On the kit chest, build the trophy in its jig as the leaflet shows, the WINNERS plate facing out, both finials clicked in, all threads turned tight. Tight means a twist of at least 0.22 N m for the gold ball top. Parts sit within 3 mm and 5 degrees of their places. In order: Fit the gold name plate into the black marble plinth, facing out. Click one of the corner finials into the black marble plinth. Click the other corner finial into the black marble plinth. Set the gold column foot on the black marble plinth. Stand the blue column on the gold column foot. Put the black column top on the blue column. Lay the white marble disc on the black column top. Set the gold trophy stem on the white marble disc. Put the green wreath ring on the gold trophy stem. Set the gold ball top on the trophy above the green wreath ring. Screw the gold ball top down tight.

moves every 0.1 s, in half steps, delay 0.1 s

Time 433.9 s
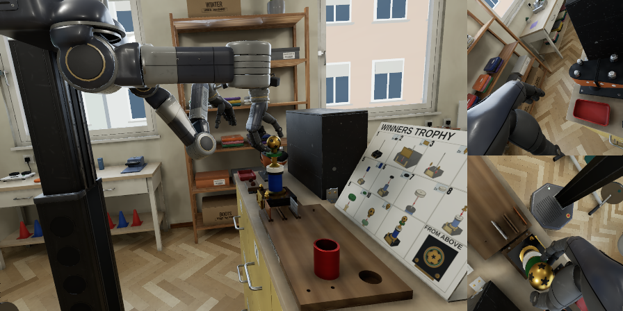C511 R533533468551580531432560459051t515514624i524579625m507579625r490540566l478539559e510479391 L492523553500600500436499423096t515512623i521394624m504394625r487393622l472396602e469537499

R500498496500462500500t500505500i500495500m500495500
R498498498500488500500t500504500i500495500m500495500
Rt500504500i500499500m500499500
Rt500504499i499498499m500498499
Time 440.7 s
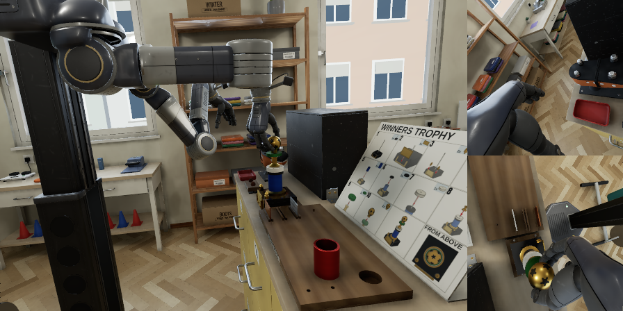C511 R532533467541580543445560442043t515517624i524573626m506575626r490540566l479539560e511480390 L492523553500600500436500423096t515512623i521394624m504394625r487393622l472396602e468537499

Rt501515498i499493498m500490497r500500497l500500497
R498498500500512500500t501512498i499494498m500492498l501500497
R496498502500536500500r500500497
R494498504500564500500i499494499r500500497l501501497e499498522
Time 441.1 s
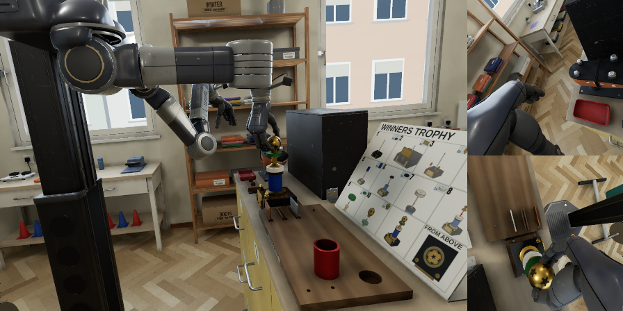C511 R533533468546580538438560450040t515519624i524573625m506574626r490540563l479539557e510480391 L492523553500600500436499424096t515512623i521394624m504394625r487393622l472396602e468537499

R494498508500590500500
R495498510500604500500r500500497e496498536
R497498512500610500500r500500497l500500498e494500538
R499498510500610500500e494498538
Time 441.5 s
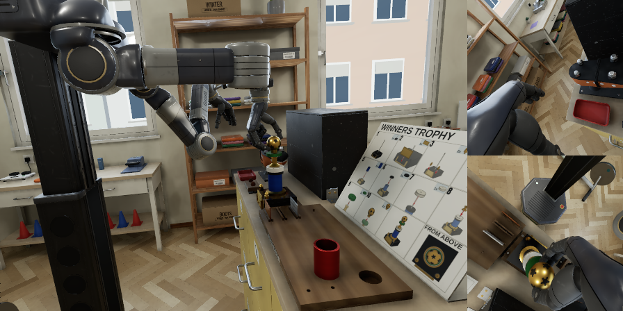C511 R532533468559580496420560506040t515519624i524573626m506574626r491540560l479540554e510480399 L492523553500600500436500423096t515512623i521394624m504394625r487393622l472396602e468537499

R501498510500610500500e492498534
R504498508500610498500r499501498l500501498e492500530
R506498506500610498500e494498530
R508498504500610500500
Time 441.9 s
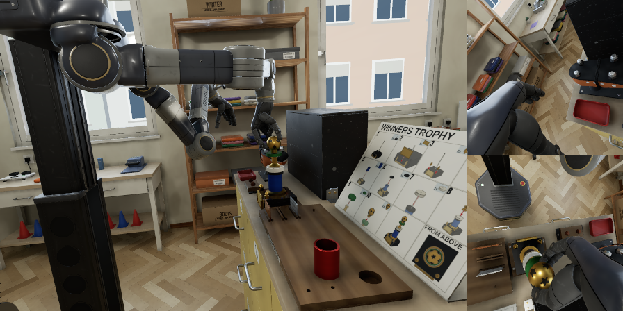C511 R533533469536580452451560563040t515519624i524573626m506574626r490540557l479541552e508479406 L492523553500600500436499423096t515512623i521394624m504394625r487393622l472396602e468537498

R510496503500610500500r500502499l500501499
R510498501500610498500e497496510
R508498496500610498500e500498498
R508496495500610500500e501500490
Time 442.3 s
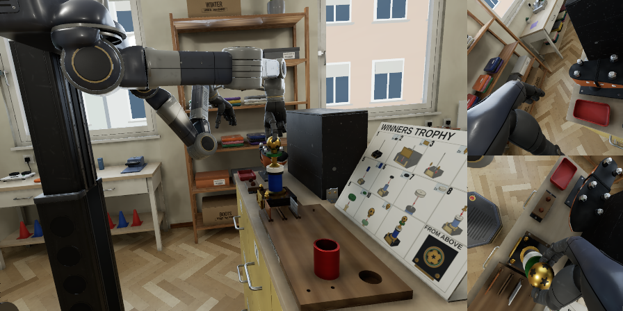C511 R534533469489580441515560579040t515518624i524573626m506574626r490542556l478542551e508479408 L492523553500600500436500424096t515512623i521394624m504394625r487393622l472396602e469537499

R508498493500610500500e505500488
R507498490500610498500e507502478
R505496488500610498500e508502468
R503498486500610500500
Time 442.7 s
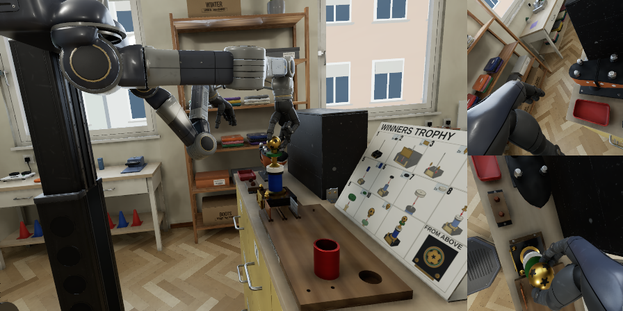C511 R534533469449580469568560542040t514518624i524572626m506574626r490542556l478542551e509480402 L492523553500600499436499423096t515512623i521394624m504394625r487393622l472396602e468537499

R501496486500612502500
R499496486500612502500e504510460
R495498486498610500500e504504464
R493498488498610500500t503514498i499493499r500501499e502508468
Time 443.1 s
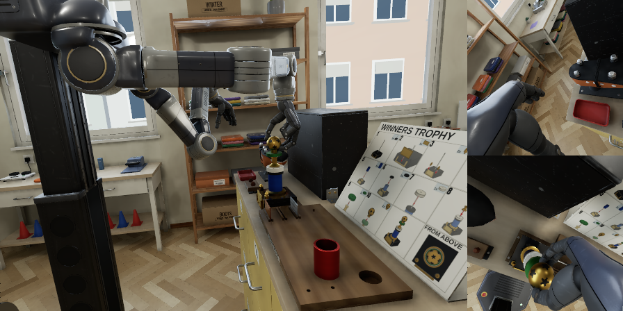C511 R534533468443580518576560476040t514518624i524572626m506574626r490542556l478542551e510482393 L492523553500600500436499424096t515512623i521394624m504394625r487393622l472396602e468537499

R491496489500610502500e500514470
R489496491500604502500t502508499i499496499m500495499e499512478
R490498493500588500500t500501500i500499500m500499500r500499500e501508490
R492498496500562500500t499498500i500501500m500501500
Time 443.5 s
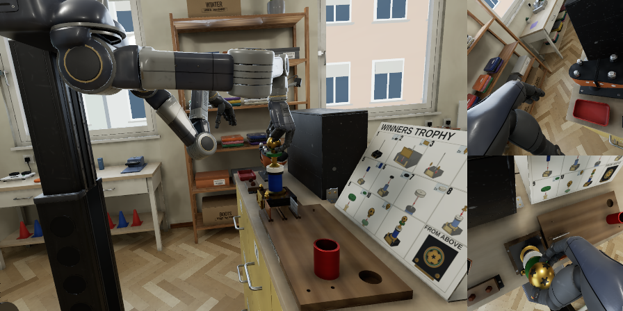C511 R534533467471580553539560430041t515518624i524573626m506575626r490543556l478542551e510484387 L492523553500600500436500424096t515512623i521394624m504394625r487393622l472396602e468537499

R494498498500530502500t500497500i500502500m500502500
Rt500496500i500503500m500503500
Rt501494500i500507500m500506500r500500502l500499501
R498498498500500500500t500496500m500505499r500499504l500499503
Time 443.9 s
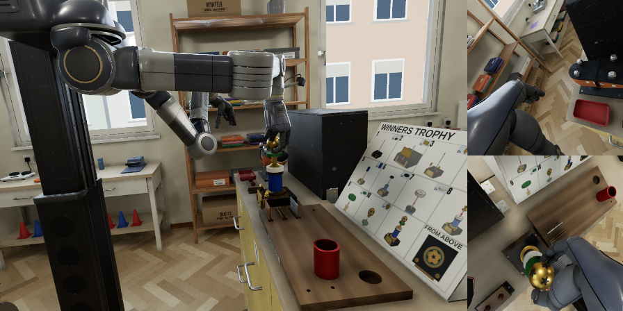C511 R534533467478580556529560426049t514514624i524577626m507578626r490542556l478541551e510485387 L492523553500600500436500423096t515512623i521394624m504394625r487393622l472396602e468537499

Rt501498500r500499507l500499503
R498498498500498500500r500499506l501499506
R500500498500474500500l500500504
R504500500500446500500r500499503l500500502
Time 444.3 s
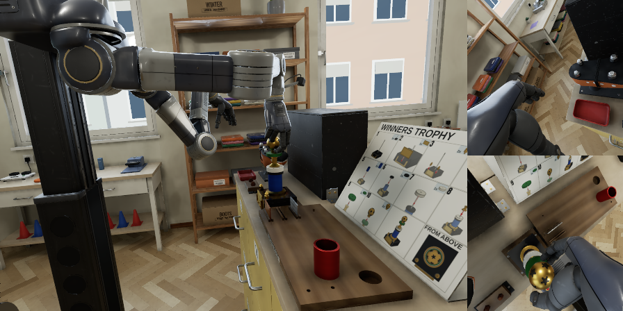C511 R534533467473580554535560428055t515512624i524582626m507582625r490541563l478540556e510485387 L492523553500600500436500423096t515512623i521394624m504394625r487393622l472396602e468537499

R506498504500420500500r500500502l500500502e499488514
R506498506500400498500m500499500r500500502
R504500508500390498500
R502500508500390500500l500500501e498484538
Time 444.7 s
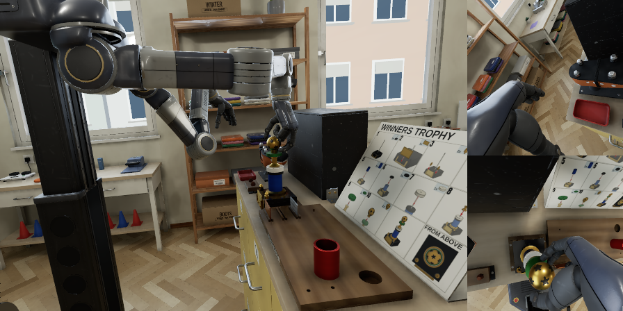C511 R534533468444580523573560468054t515512624i524582626m507581625r490540565l478540558e510483392 L492523553500600500436499423096t515512623i521394624m504394625r487393622l472396602e468537498

R499498510502390500500
R497498510502388500500
R493498510500388498500l501499501
R491498509500390498500e491488542
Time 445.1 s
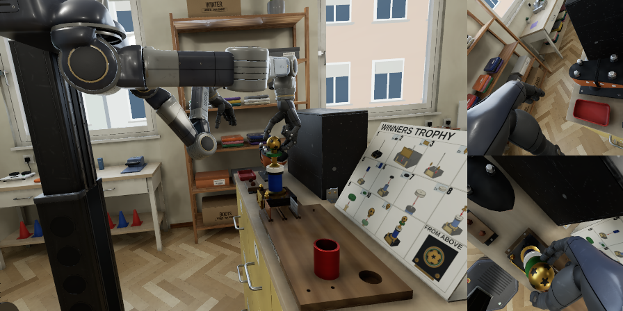C511 R534533469445579474572561534054t515512624i524582626m507581625r490540566l478540559e509481402 L492523553500600500436500423096t515512623i521394624m504394625r487393622l472396602e468537499

R490498507502390500500e492488534
R488498503502390500500e494494528
R486500501502390498500
R486500499502390498500
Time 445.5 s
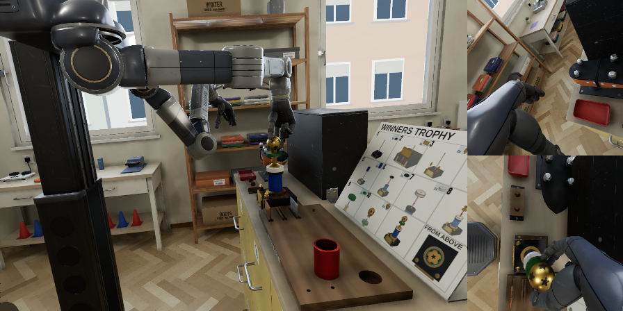C511 R534533469483580442523560577054t515512624i524582626m507581625r490540566l479539560e508479407 L492523553500600500436500423096t515512623i521394624m504394625r487393622l472396602e468537499

R486498497500388500500
R486498493500388500500e502498498
R486500493500390500500e503498486
R489498489500392500500e505500482
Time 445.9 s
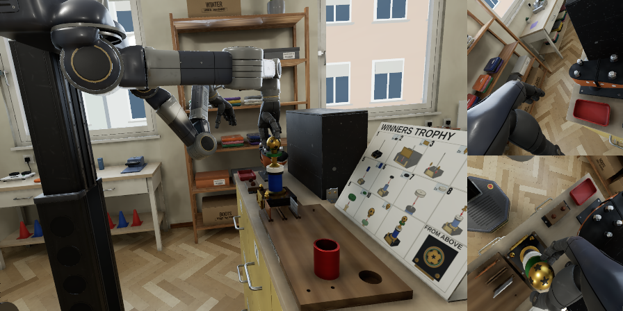C511 R533533469537580453451560563054t515512624i524582626m507581625r490540566l479539560e508479406 L492523553500600499436499423096t515512623i521394624m504394625r487393622l472396602e468537499

R489500487500390500500e506504472
R491500485500390500500e508498472
R495498486500390502500e506500466
R499498486500390502500e506502468
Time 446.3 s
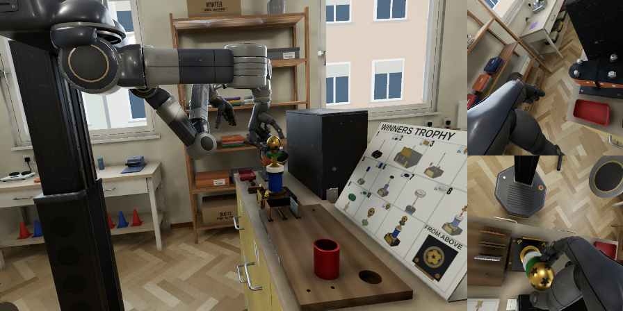C511 R533532468560580497420560505054t515512624i524582626m507581625r490540566l479539560e510479399 L492523553500600500436499424096t515512623i521394624m504394625r487393622l472396602e468537499

R501500486500390500500e504504462
R501500486500392500500t500503500i500497499m500497500e504500464 Le500500500
R501498488500408500500t500505500i500495499m500495500e504496472
R502498492500428500500t500505500i500495500
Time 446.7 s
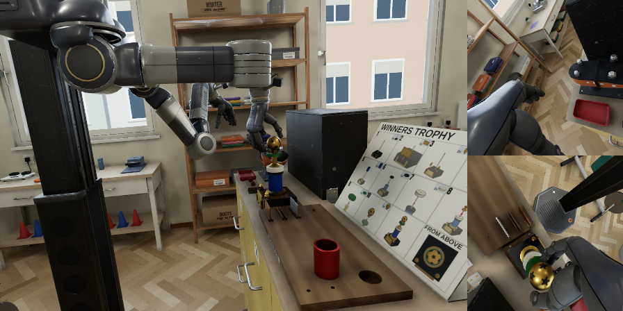C511 R533533467549580535435560454050t515514624i524579625m507579625r490540566l479539560e510479391 L492523553500600500436500424096t515512623i521394624m504394625r487393622l472396602e468537499

R502498496500458500500t500505500i500495500m500495500
R500498498500486500500t500504500i500496500m500495500
R498498498500498500500t500504500i500498500m500501500
Rt500506499i499497500m500497499
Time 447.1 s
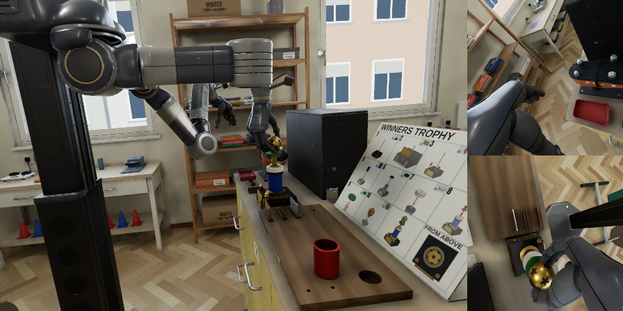C511 R533533467541580544445560442043t515518625i524576625m506576626r490540566l479539560e511480390 L492523553500600500436500424096t515512623i521394624m504394625r487393622l472396602e469537499

R498498498500504500500t501524494i498488498m499488496r500500498l500501498
R496500500500526500500t504539486i498479495m499479493r500500497l500500497
R494500504500554500500t505544482i498476493m499477492l501500497
R492498507500582500500t506545481i497475492m500476491r500500497l501500497e498496532
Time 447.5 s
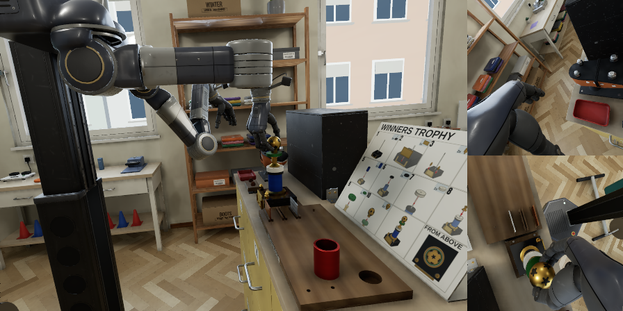C511 R533533468549580534434560455039t515521624i525574625m506574625r490540563l479539557e510480392 L492523553500600500436500423096t515512623i521394624m504394625r487393622l472396602e469537499

R493500510500604500500i496475493m500476491r500500497e496498536
R495500512500612500500l500500498e494502538
R497500512500614500500r500500497l500500498e493498542
R501500512500614500500
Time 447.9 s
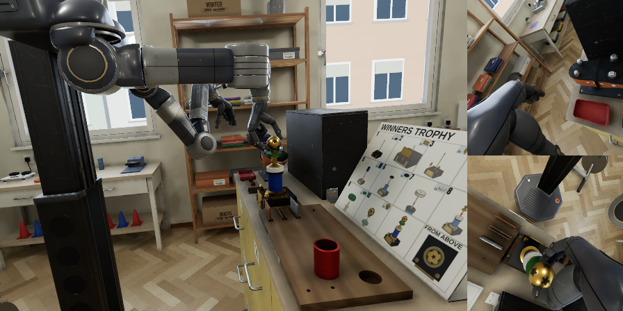C511 R533533468558580486422560517038t515521624i524574625m506574625r491540560l479539554e509479400 L492523553500600500436499423096t515512623i521394624m504394625r487393622l472396602e468537499

R503500510500614498500t506545480r499501497l500501498
R505500508500612498500e492502528
R508500506502612498500e495496520
R510498503502614498500r500501498l500501499e497496514
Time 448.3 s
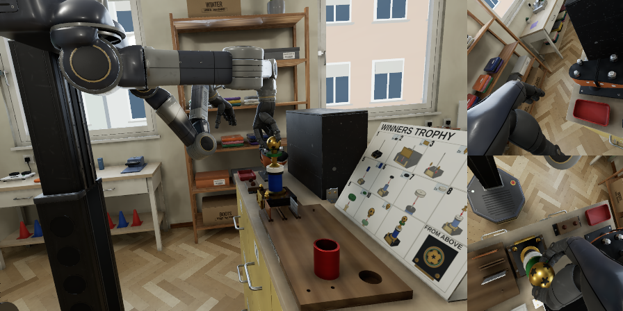C511 R533533469528580446463560570038t515521624i524574625m506574625r490541558l479540552e508479407 L492523553500600500436500424096t515512623i521394624m504394625r487393622l472396602e468537499

R510498501500614500500e496500508
R512500499500612500500e498500502
R510500497500612498500t505545480i497475492r500502499l500501499e502500494
R510498493500614498500e505504484
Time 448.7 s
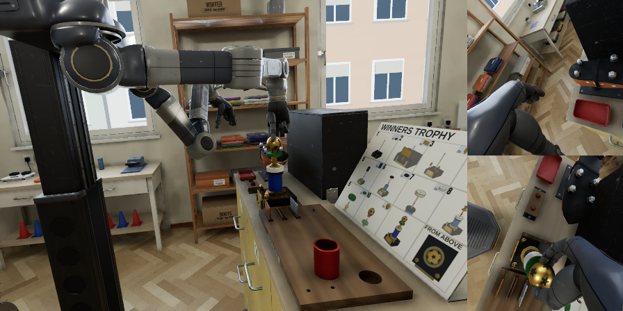C511 R534533469477580444529560574038t515520624i524573625m506574625r490542556l478541551e508479407 L492523553500600500436499423096t515512623i521394624m504394625r487393622l472396602e468537499

R509498491500614498500e507504476
R507498488498614498500e506504466
R505498486498614500500e506506464
R503498484500614500500e507508458
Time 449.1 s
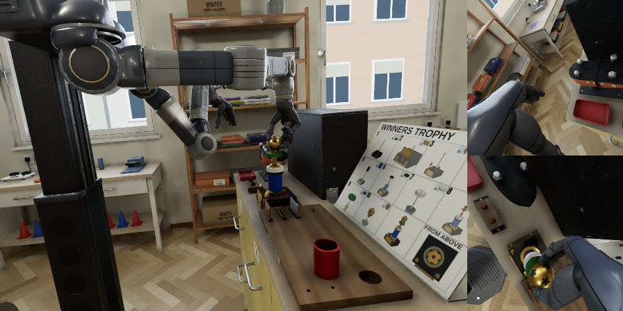C511 R534533469443580481576560525038t512521624i525573625m506574625r490543556l478542551e509480400 L492523553500600500436499423096t515512623i521394624m504394625r487393622l472396602e468537499

R499498484500612500500t510546480e506508460
R499498484498594500500e502508466
R497498488498572500500e501508480
R497498490498556500500e501502486
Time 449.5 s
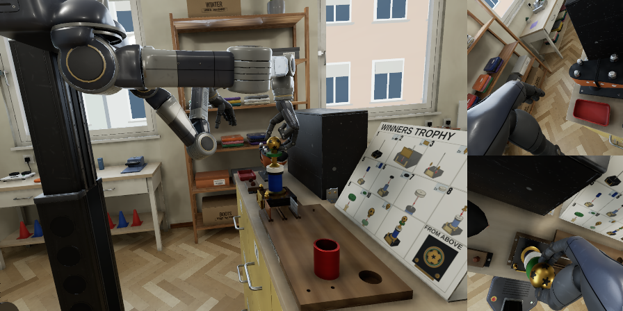C511 R534533468444580522575560471038t509521624i526572625m507575625r490543556l478542551e510482392 L492523553500600499436499423096t515512623i521394624m504394625r487393622l472396602e468537499

R495498490500544502500t514545480
R495498492500534502500t516545480m498475491
R495498492498526502500
R494498494498516500500t518545480i495476492
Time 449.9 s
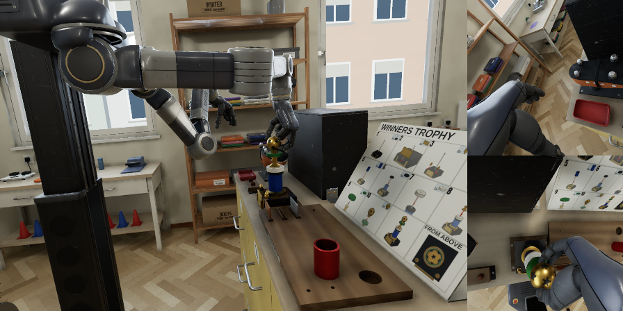C511 R534533468452580536565560453037t508521624i526572625m508575625r490543556l478542551e510483390 L492523553500600500436499423096t515512623i521394624m504394625r487393622l472396602e468537499

hold
Rt519546479
hold
Rt517538486i496480494m498480493
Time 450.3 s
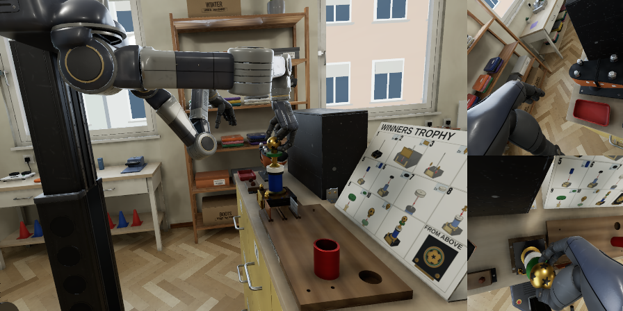C511 R534533468453580537564560452037t508521624i526572625m508575625r490543556l478542551e510483389 L492523553500600500436499423096t515512623i521394624m504394625r487393622l472396602e468537499

Rt507515497i498492498m499492498
Rt500499500i500501500m500501500
Rt500498500i500502500m500502500
Rt500497500i500503500m500503500
Rt500497500i500504500m500504500
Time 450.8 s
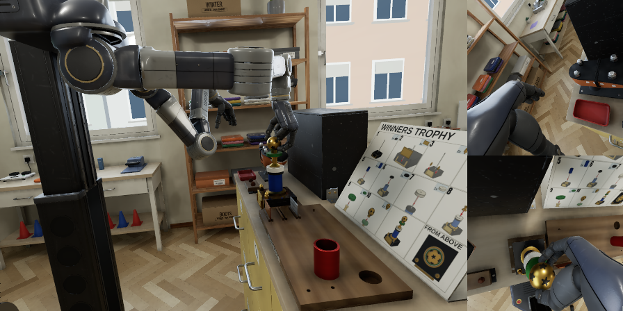C511 R534533468453580537563560451042t508518624i526575625m508577625r490543556l478542551e510483389 L492523553500600500436499424096t515512623i521394624m504394625r487393622l472396602e468537499

Rt503488500i499511500m500511500r500499502l500500502
Rt505490500m499509500r500498506l501498505
Rt506493500i498506500m499504500r500498504l501497505
Rt504499500m499499500r500497504l501498505
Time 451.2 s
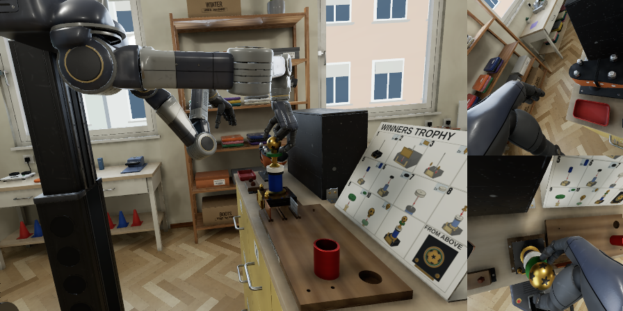C511 R534533468453580537563560450062t511509624i525585625m507586625r490541559l478541554e510483390 L492523553500600500436499424096t515512623i521394624m504394625r487393622l472396602e468537499

R498498496i499499500r500498504l500500503
R504488492l500500503
R511476487
R515464479r500500502
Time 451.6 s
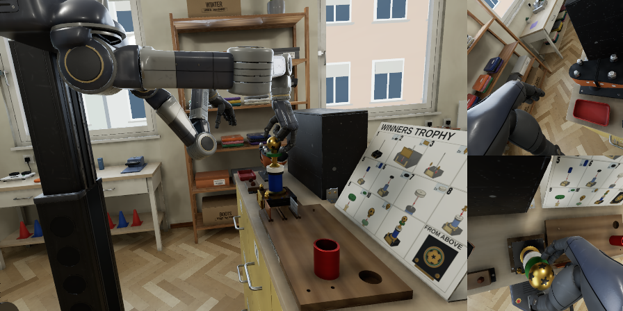C511 R535531467453580537563560451061t514509624i524584625m506585625r490539564l478540558e510482389 L492523553500600500436499424096t515512623i521394624m504394625r487393622l472396602e468537499

R514458473500496500500r500501501
R492458459500486500500r500501501
R469466446500478500500r500501501l500500501e499484446
R450470437500470500500
